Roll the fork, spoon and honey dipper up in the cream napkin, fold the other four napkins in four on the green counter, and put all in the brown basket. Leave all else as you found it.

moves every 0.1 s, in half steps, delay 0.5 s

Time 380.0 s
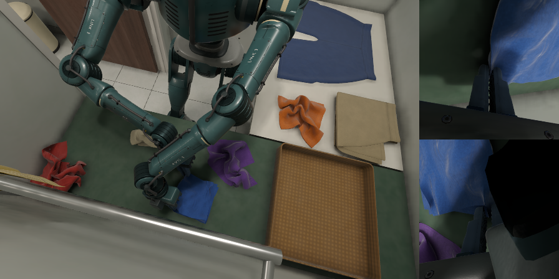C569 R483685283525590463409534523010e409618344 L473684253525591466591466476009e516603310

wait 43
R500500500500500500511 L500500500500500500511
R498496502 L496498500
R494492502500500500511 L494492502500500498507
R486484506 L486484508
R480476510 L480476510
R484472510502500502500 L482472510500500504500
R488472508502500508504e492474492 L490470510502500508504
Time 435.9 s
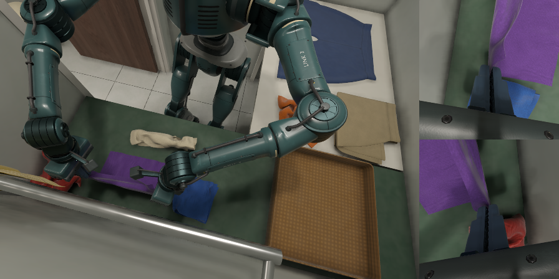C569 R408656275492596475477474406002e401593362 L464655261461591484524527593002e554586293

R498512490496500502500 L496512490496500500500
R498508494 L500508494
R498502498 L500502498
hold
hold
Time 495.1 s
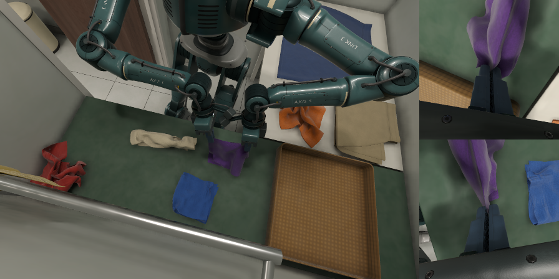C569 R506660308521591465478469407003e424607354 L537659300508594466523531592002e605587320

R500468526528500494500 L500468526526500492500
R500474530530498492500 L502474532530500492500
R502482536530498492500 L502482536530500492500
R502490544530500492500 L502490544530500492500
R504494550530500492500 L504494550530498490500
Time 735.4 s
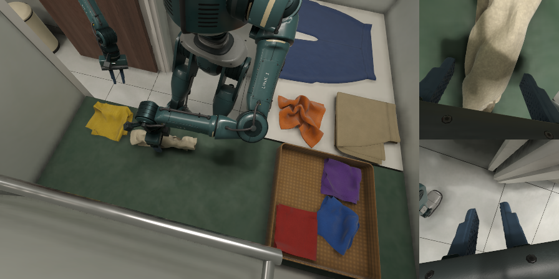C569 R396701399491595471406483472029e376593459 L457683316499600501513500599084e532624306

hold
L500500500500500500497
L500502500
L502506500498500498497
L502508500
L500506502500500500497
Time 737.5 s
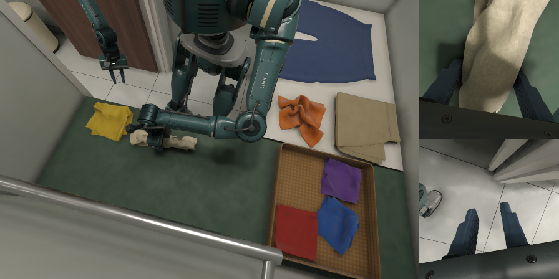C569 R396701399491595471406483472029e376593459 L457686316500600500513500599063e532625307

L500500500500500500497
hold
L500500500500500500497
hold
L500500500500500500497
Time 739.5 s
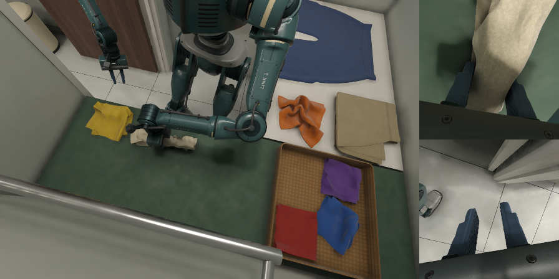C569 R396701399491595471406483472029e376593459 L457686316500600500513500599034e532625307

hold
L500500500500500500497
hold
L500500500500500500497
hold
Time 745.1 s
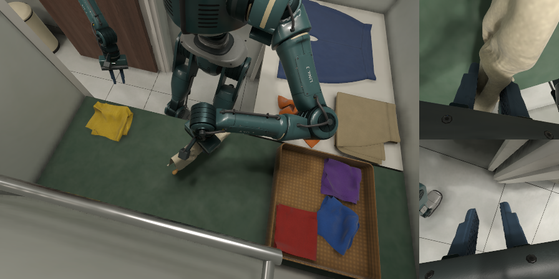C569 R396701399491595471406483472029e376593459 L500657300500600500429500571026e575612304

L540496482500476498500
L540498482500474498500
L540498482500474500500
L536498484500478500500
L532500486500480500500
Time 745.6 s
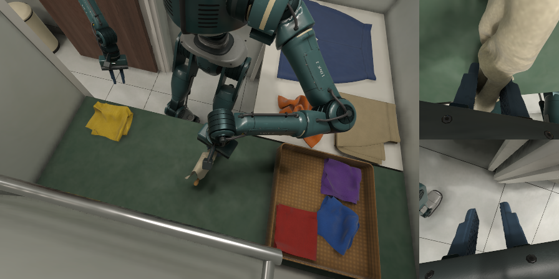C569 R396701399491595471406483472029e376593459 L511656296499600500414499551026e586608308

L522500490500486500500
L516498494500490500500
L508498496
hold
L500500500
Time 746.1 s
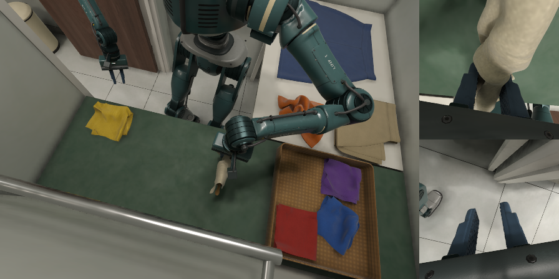C569 R396701399491595471406483472029e376593459 L521656291499600500405499531026e594604313

L500500500500500500497
hold
hold
hold
hold
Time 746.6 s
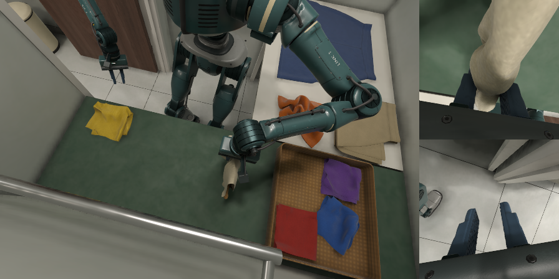C569 R396701399491595471406483472029e376593459 L524656290499600500403499525025e596603314

hold
hold
hold
hold
hold
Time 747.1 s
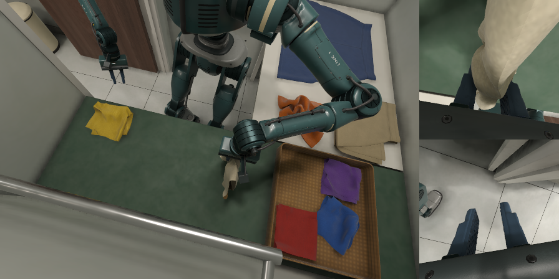C569 R396701399491595471406483472029e376593459 L524656290499600500403499525025e596603314

hold
hold
hold
hold
hold
hold
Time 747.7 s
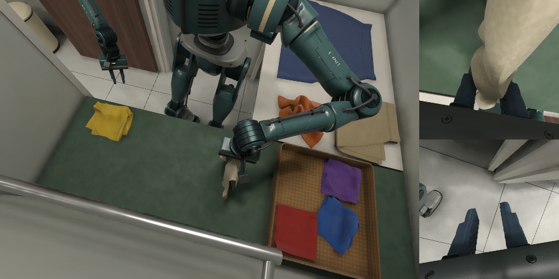C569 R396701399491595471406483472029e376593459 L524656290499600500403499525025e596603314

hold
hold
hold
hold
hold
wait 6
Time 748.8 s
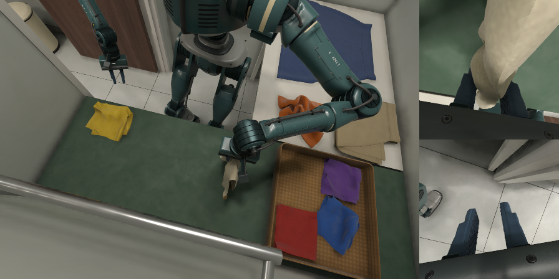C569 R396701399491595471406483472029e376593459 L524656290499600500403499525025e596603314

hold
hold
hold
hold
hold
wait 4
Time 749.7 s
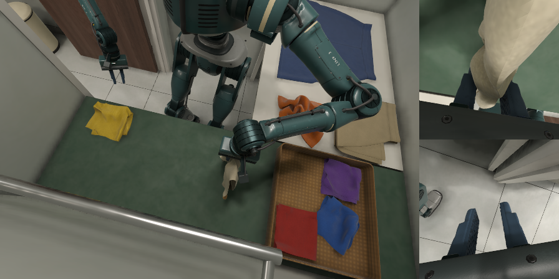C569 R396701399491595471406483472029e376593459 L524656290499600500403499525025e596603314

hold
hold
hold
hold
hold
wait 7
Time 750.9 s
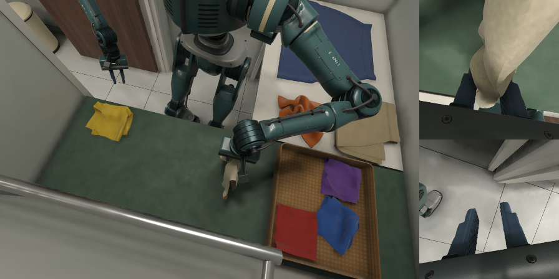C569 R396701399491595471406483472029e376593459 L524656290499600500403499525025e596603314

hold
hold
hold
hold
hold
hold
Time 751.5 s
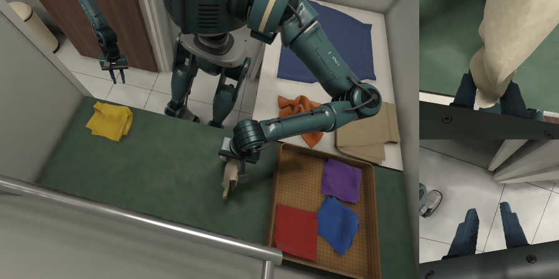C569 R396701399491595471406483472029e376593459 L524656290499600500403499525025e596603314

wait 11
L484500502500500496500
L464500502502500494500
L446502503504502490500
L436502503504502486500
L434504505502502486500e414522463
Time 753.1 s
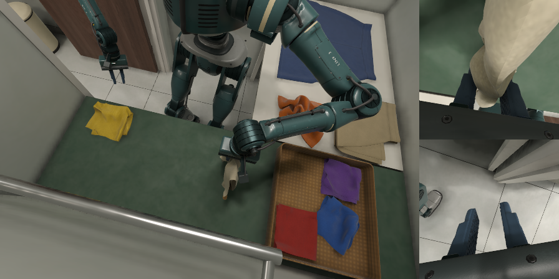C569 R396701399491595471406483472029e376593459 L524656290499600500403499525026e596603314

L436506505502502486500e418504465
L442508505504502488500e422494469
L448508504504502488500e428492475
L454510502504502488500e434488479
L460510502504502486500e438486483
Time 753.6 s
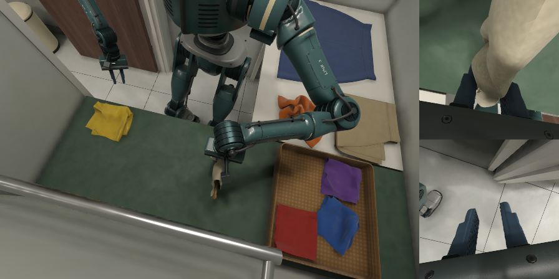C569 R396701399491595471406482472029e376593459 L511657290508600503404507526025e578610305

L466512502502502486500e442480485
L470516502500502488500e448482488
L476524500498502488500e452486492
L478530500496502488500
L480532500496504488500
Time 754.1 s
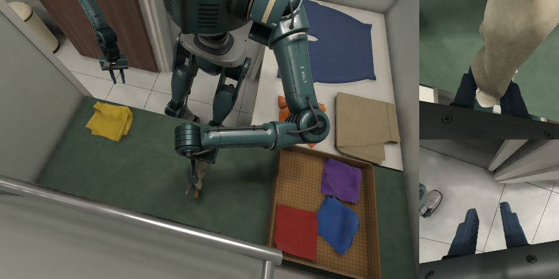C569 R396702399491595471406483472029e376593459 L497659291521598506406518528026e558608298

L482534500498504488500
L484532502496502490500
L484530504494502490500
L482528504494504492500
L482526502492504494500
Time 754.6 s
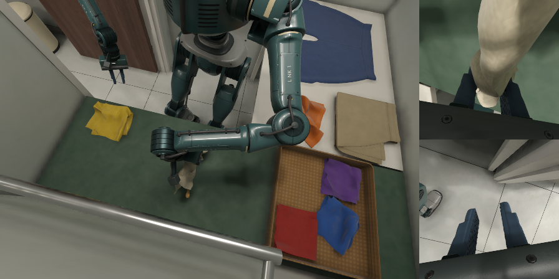C569 R396701399491595471406482472029e376593459 L489666291533594504409530529026e545606296

L482524504492502494500
L484522504492502494500
L484520504492504494500
L484520504492504496500
L484520504492504496500
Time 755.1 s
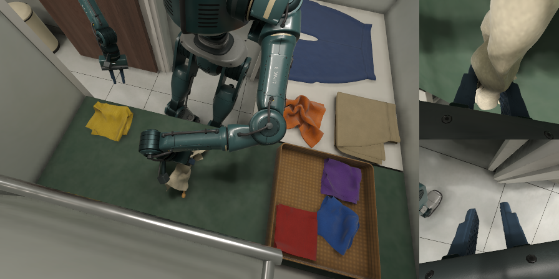C569 R396701399491595471406483472029e376593459 L485674292542591499413540531026e535610299

L486518502492502498500
L488514504494502498500
L492512504496502498500
L494508504496502498500
L496506502
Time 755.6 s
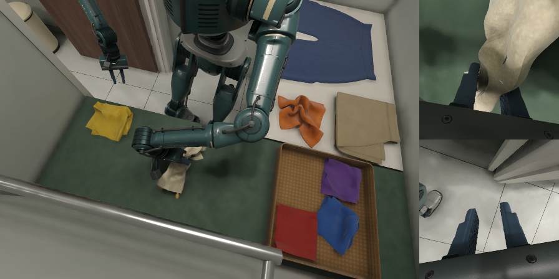C569 R396701399491595471406483472029e376593459 L480680293546588491417547529026e527613302

L498502500498502500500
hold
L500500500500500500500
hold
hold
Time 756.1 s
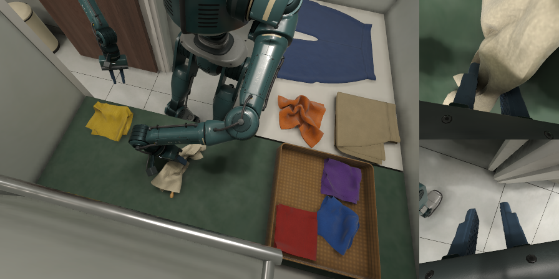C569 R396701399491595471406483472029e376593459 L478683294548587486418550529026e523614303

hold
hold
hold
L500498500500500500510
hold
L500498500500500500512
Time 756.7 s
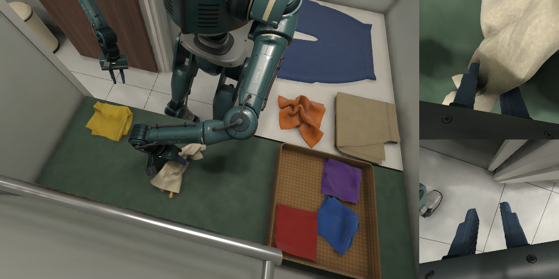C569 R396701399491595471406483472029e376593459 L478684294548587485418550529026e523614303

hold
L500500500500500500506
hold
hold
hold
hold
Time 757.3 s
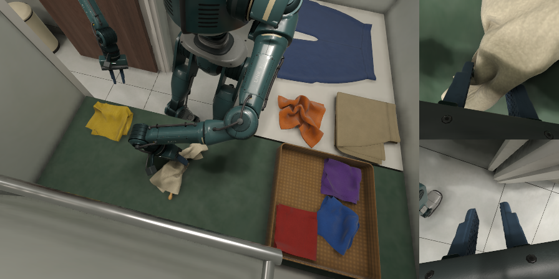C569 R396701399491595471406482472029e376593459 L478683294548586485418550529039e523614303

hold
L490494504502500504503
L484482506504500508500
L480470506504500514500e510480488
L482462504506502516504
L488458504506504514500
L494458502508510514504
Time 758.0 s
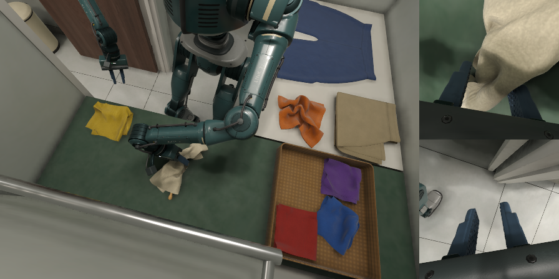C569 R396701399491595471406483472029e376593459 L477682294547587486418550529048e524614303

L506460500510518512500
L514460498510522508504
L524460498512526506500
L530460496512526506505
L534462494510526506500
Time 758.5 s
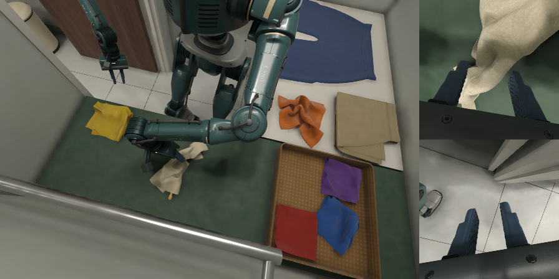C569 R396701399491595471405483472029e376593459 L474672295535593489414537535056e528609299

L536464494510526506504
L538466494512526506500
L538470492512526506504
L536472490510528506500
L534474490508528504504
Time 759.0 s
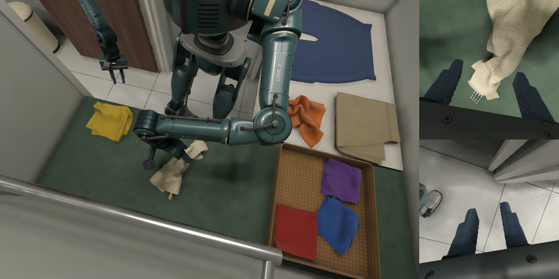C569 R396701399491595471406483472029e376593459 L480661294526596491422526557065e541603296

L532476490506528504500
L532478488506528504503
L534478488506528504500e544476504
L536478488504528502504e544478506
L536478486504528502500
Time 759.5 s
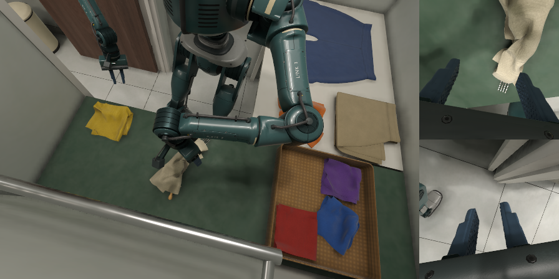C569 R396701399491595471406483472029e376593459 L490653292518598494439516578077e555599295

L536480486506528504504
L538482486506528504500
L540482486506530504504
L538484484504530504500
L540486484504528504504
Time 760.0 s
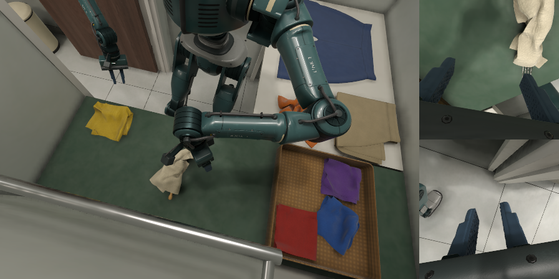C569 R396701399491595471406483472029e376593459 L500647289513599494462511592084e567594297

L540488484506528502500
L540488482506528502500
L536490484504526504500
L532494486504522504504
L526498490504516502500
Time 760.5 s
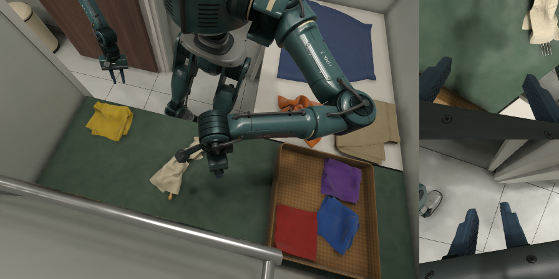C569 R396701399491595471406483472029e376593459 L510642285508600496488505599096e580591301

L518498492502512500500
hold
L502500498
hold
hold
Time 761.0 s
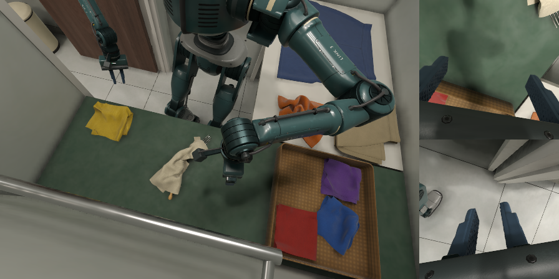C569 R396701399491595471406483472029e376593459 L519640281505600499510501599100e588590305

L484502510500500502497
L466502524
L448504536500502502496
L434508545500502504492e462506478
L428510551500502506500e452506476
L428510551500502506495e446506477
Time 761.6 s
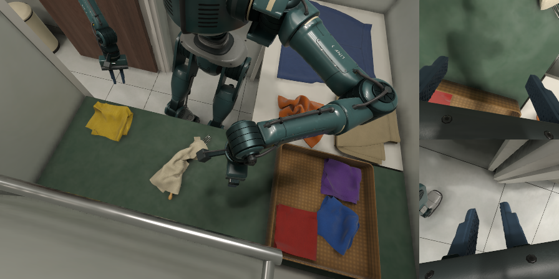C569 R396701399491595471406482472029e376593459 L519640281504600499512501599097e588590306

L428512549500502506500e444510479
L428514549500502506495
L430514549
L428516549500502504496
L428516547498502506500
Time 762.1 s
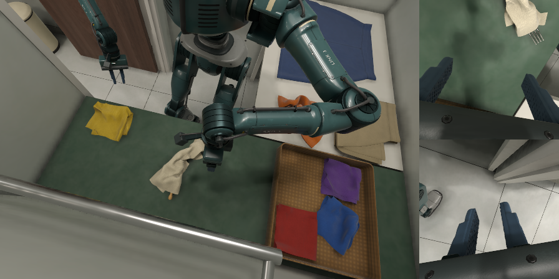C569 R396701399491595471406483472029e376593459 L502642293501600498514501599084e577591300

L428516547500502506495
L428516547500502506500
L428518545500502506496
L428518545500502506500
L428518545500502506496
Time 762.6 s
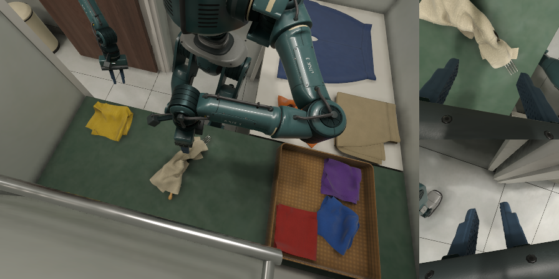C569 R396701399491595471406483472029e376593459 L482646306496600498516503599075e559596295

L428520545498500506500e428510511
L428522543500500506496
L428522543500500506500
L430524543500500506496
L430524541500502506500
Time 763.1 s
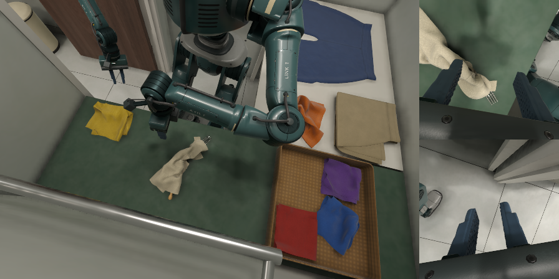C569 R396701399491595471406483472029e376593459 L463651318491600498517503598062e539601296

L430526541500502506496
L428528543500500506500
L428530541500500506496
L430532539
L430532539498500506496
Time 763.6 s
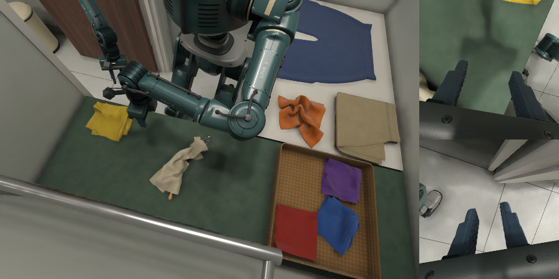C569 R396701399491595471406483472029e376593459 L443657330487599498517504598054e520605301

L428534539e444508549
L430534539500502506497
L436532535500502506500
L446528530500500506500
L458520522
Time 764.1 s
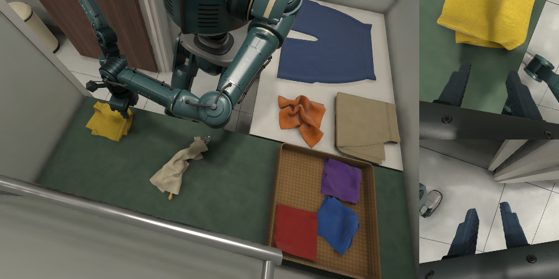C569 R396701399491595471406483472029e376593459 L424666341482598498517505598042e503610312

L472514514
L486508506500500502500
hold
hold
hold
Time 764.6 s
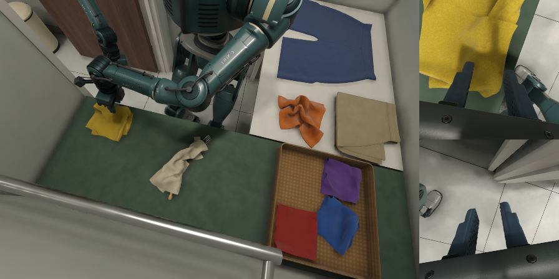C569 R396701399491595471406483472029e376593459 L408674349479598498518506598039e490613326

L502508502
L502518506
L502524506
L504522506
L502512502
L500504500500502500500
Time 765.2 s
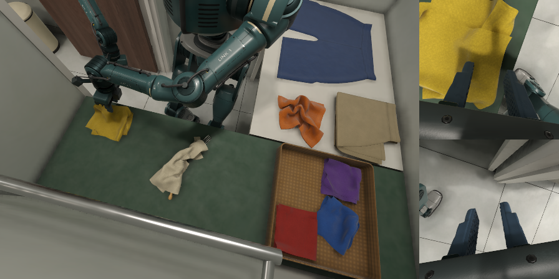C569 R396701399491595471406483472029e376593459 L406675350478597498518506598039e489613328

hold
L500500502500500500500
hold
hold
L500502500
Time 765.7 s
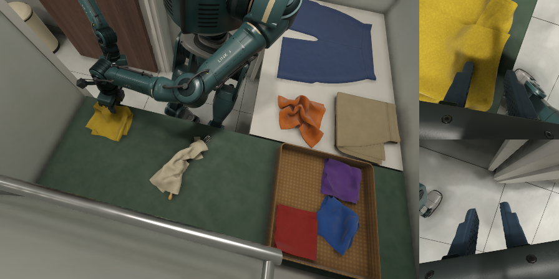C569 R396701399491595471406483472029e376593459 L407680351478597498518506598039e489616329

L500506500
L500508500
L500506500
L500506500
L500508500
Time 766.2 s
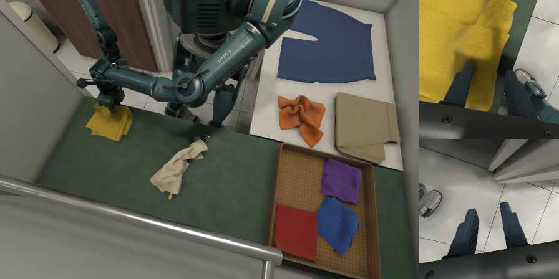C569 R396701399491595471406483472029e376593459 L406680351478597498518506598039e489616329

L500508500
L500506498
L500506498
L500506500
L500506500
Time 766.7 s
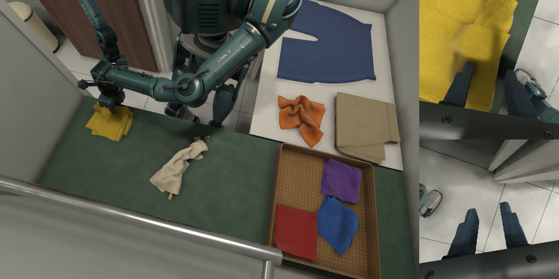C569 R396701399491595471406483472029e376593459 L407682351478597498518506598039e489617330

L500506500
L500508500
L500508500
L500506500
L500506500
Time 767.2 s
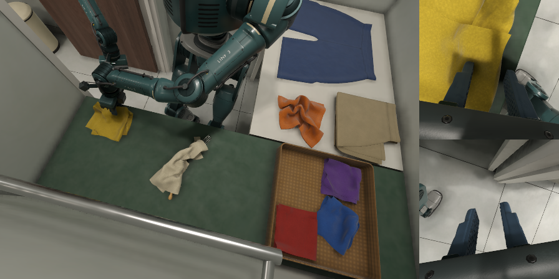C569 R396701399491595471406483472029e376593459 L407684351478597498518506598039e490617330

L500508502
L500508500
L500508500
L500500500500500500497
L500500500500500500496
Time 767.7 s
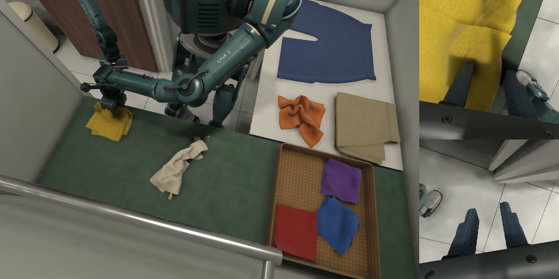C569 R396701399491595471406483472029e376593459 L406686351478597498518506598039e490618331

hold
hold
hold
hold
L500500500500500500503
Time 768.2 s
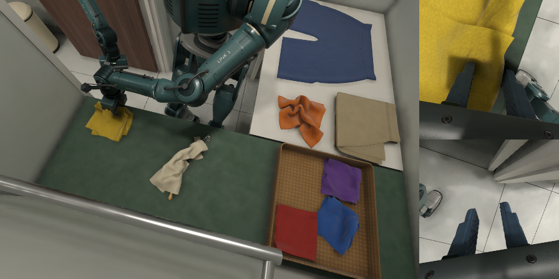C569 R396702399491595471406483472029e376593459 L406686351478597498518506598035e490618331

L500502500
hold
L500504500
L500504498500500500494
hold
L500504496500500500490
L500504496
L500504498500500500497
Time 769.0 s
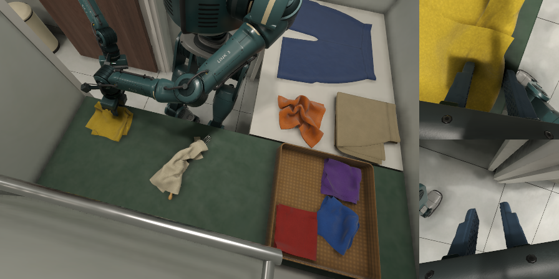C569 R396701399491595471406482472029e376593459 L406686351478597498518506598038e490618331

L500504496
L500504498500500500496
L500504496
L500504496502500498495
hold
